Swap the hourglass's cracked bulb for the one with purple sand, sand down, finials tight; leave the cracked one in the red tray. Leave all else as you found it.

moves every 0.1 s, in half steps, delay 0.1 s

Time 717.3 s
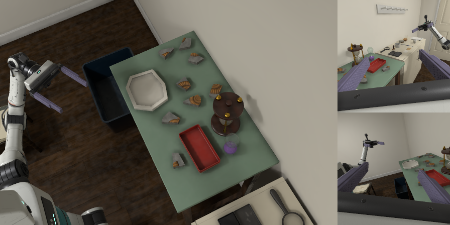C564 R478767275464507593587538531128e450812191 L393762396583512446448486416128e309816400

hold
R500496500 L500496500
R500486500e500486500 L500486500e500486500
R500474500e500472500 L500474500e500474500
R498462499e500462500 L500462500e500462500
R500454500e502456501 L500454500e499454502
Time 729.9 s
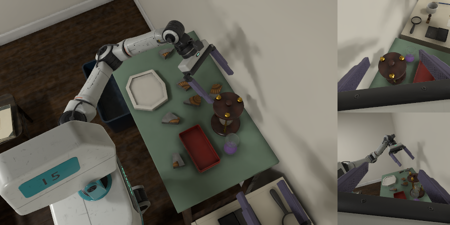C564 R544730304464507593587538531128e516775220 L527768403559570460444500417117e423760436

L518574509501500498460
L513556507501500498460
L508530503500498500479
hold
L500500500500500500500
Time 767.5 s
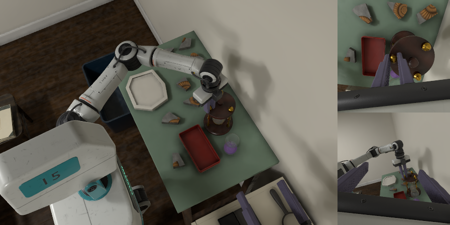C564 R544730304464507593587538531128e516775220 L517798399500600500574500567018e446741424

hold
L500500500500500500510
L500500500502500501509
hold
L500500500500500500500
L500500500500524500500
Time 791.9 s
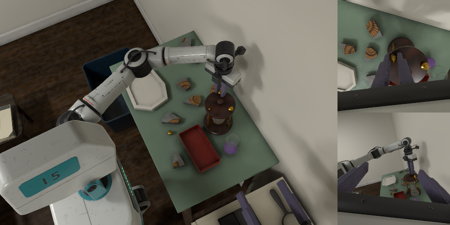C564 R544730304464507593587538531128e516775220 L528798416500600500582500442018e454743418

L501502498500384500500
L501502498500384500500
L501502498500384500500
L501502498500384500500
L501502498500384500500
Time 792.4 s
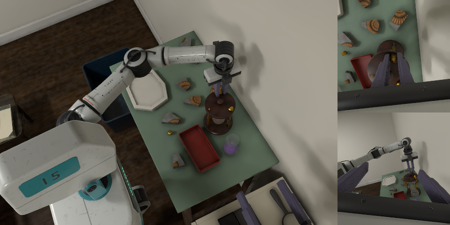C564 R544730304464507593587538531128e516775220 L528798416500600500588500547018e454743418

L501502498500402500500
L501502498500446500500
hold
hold
L500500500500500500500
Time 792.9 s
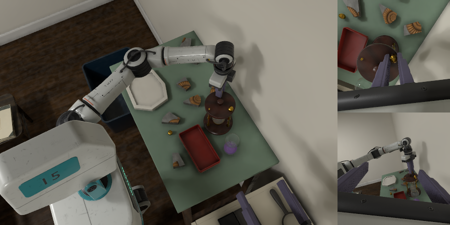C564 R544730304464507593587538531128e516775220 L528798416500600500548500588018e454743418

hold
hold
hold
L500500500500500500510
L500500500500500500509
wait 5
L500500500500532500500
L501502498500580500500
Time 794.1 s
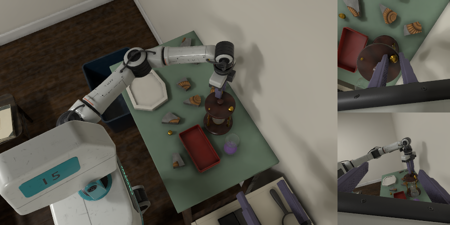C564 R544730304464507593587538531128e516775220 L528798416500600500548500588027e454743418

L501502498500608500500
L501500498500616500500
L500500500500618500500
L500500500500618500500
L500500500500616500500
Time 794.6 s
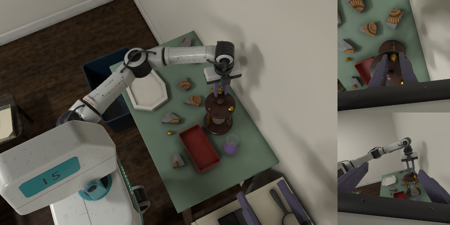C564 R544730304464507593587538531128e516775220 L528799415500600500599500511027e454743418

L500500500501616498500
L500500500501616498500
L499500502500616500500
L500500500500616500500
L500500500500616500500
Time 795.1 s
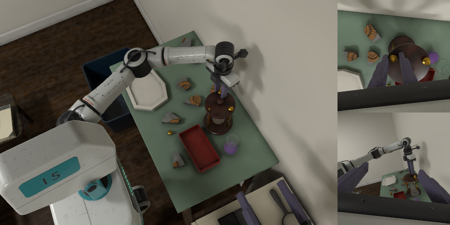C564 R544730304464507593587538531128e516775220 L528798416500600500554500416027e454743418

L500500500500616500500
L500500500500618500500
L500500500500618500500
L500500500500616500500
L500500500500616500500
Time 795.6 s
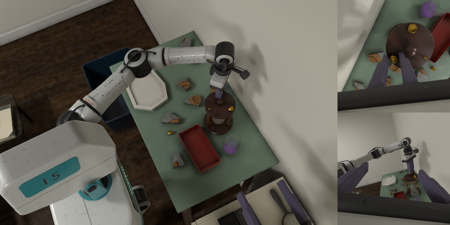C564 R544730304464507593587538531128e516775220 L528798415500600500448500415027e454744418

L502500501500616500500
L502500501500616500500
L500500500500616500500
L500500500500616500500
L500500500500616500500
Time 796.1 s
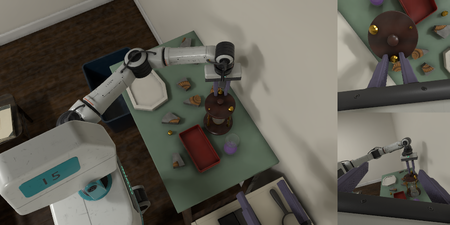C564 R544730304464507593587538531128e516775220 L528798415500600500400500509027e454744418

L500500500502616501500
L500500500502616501500
L500500500500586500500
L500500500500538500500
hold
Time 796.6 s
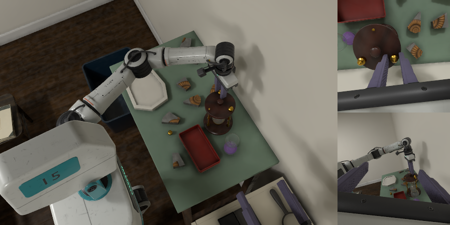C564 R544730304464507593587538531128e516775220 L528798415500600500456500590027e454744418

L500500500500500500500
hold
L500500500500500500473
hold
hold
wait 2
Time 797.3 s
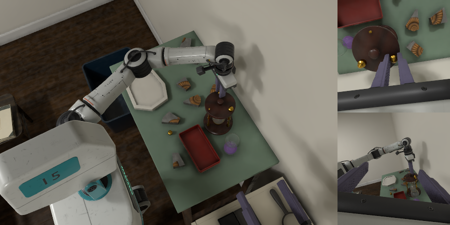C564 R544730304464507593587538531128e516775220 L528799416500600500459500591018e454744418

L501500498500468500500
L501500498500420500500
L501500498500392500500
L501500498500386500500
L501500498500384500500
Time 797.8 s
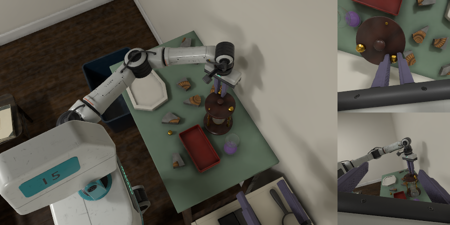C564 R544730304464507593587538531128e516775220 L528798416500600501414500551018e454744418

L501500498500384500500
L501500498500384500500
L501500498498384499500
L501500498498384499500
L501500498500382500500
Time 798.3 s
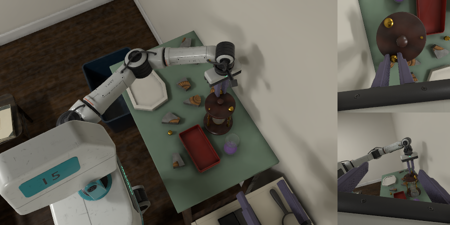C564 R544730304464507593587538531128e516775220 L528798416500600500423500436018e455744418

L501500498500382500500
L501500498500384500500e496492501
L501500498500384500500
L501500498500384500500
L501500498500384500500
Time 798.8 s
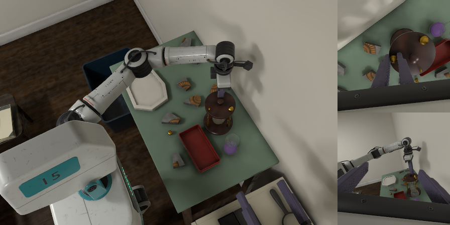C564 R544730304464507593587538531128e516775220 L528798416500600500523500403018e454743417

L501500498500384500500
L501500498500384500500
L501500498500384500500
L501500498500382500500
L501500498500382500500
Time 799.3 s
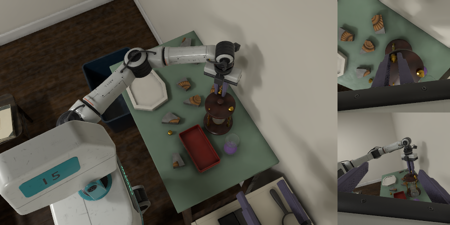C564 R544730304464507593587538531128e516775220 L528798416500600500598500479018e454743418

L501502498500384500500
L501502498500384500500
L501502498500384500500
L501502498500384500500
L501502498500414500500
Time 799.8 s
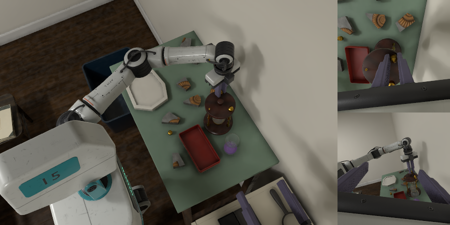C564 R544730304464507593587538531128e516775220 L528798416500600500562500578018e454743418

L501502498500462500500
hold
hold
L500500500500500500500
hold
hold
hold
L500500500500500500500
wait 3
L500500500500500500510
L500500500500500500509
hold
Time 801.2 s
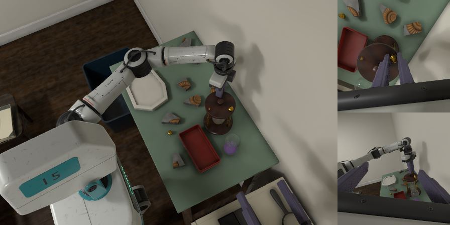C564 R544730304464507593587538531128e516775220 L528798416500600500548500588018e454743418

hold
L500500500500502500500
L500500500500538500500
L501500498500584500500
L501500498500610500500
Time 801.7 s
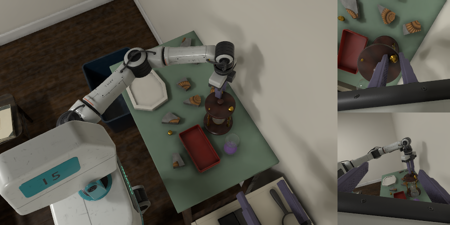C564 R544730304464507593587538531128e516775220 L528798416500600500558500582027e454743418

L500502500500616500500
L500502500500616500500
L500500500500616500500
L500500500500616500500
L500500500500616500500
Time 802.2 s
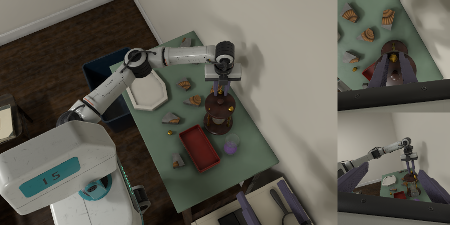C564 R544730304464507593587538531128e516775220 L528798415500600500599500487027e454743418

L500500500500618500500
L500500500500618500500
L500500500500616500500
L500500500500616500500
L500500500500616500500
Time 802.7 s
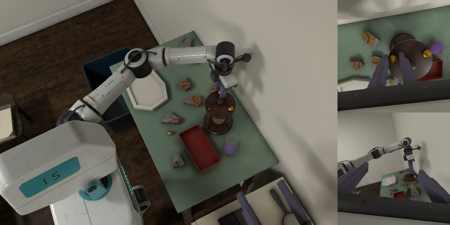C564 R544730304464507593587538531128e516775220 L528798416499600500532500405027e455743417

L500500500500616500500
L500500500498616499500
L500500500498616499500
L499500502500616500500
L500500500500618500500
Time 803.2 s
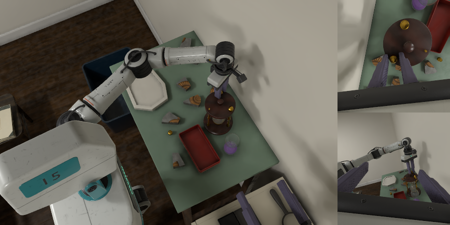C564 R544730304464507593587538531128e516775220 L528798415500600500422500438027e454744418

L500500500500618500500
L500500500500616500500
L500500500500616500500
L500500500500616500500
L500500500500616500500
